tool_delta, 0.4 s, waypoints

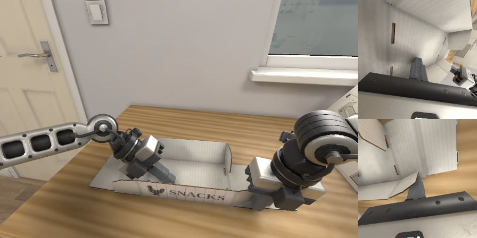R 172 340 233, -15 97 18, 98 17 -13, 0. L -23 348 309, 71 70 -5, 70 -71 -9, 0. Base. Camera 1143, 0 48 88, 100 0 0

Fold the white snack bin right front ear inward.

R549461508500498500500 L502490510502500499500 B500500500
